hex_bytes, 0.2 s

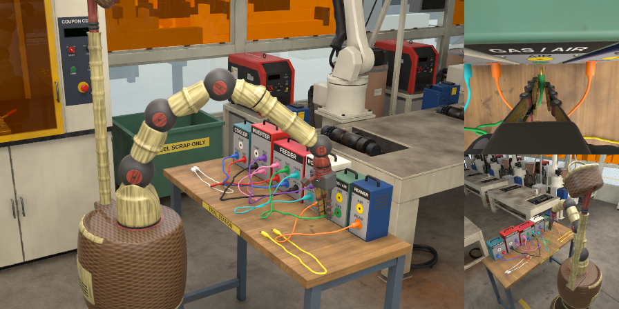R 358 895 1871, 15 98 10, 53 0 -85, 13. Base. Camera 958, 0 34 94, 100 -1 0

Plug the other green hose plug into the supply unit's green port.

87D80281F8058007E4FFF800800800
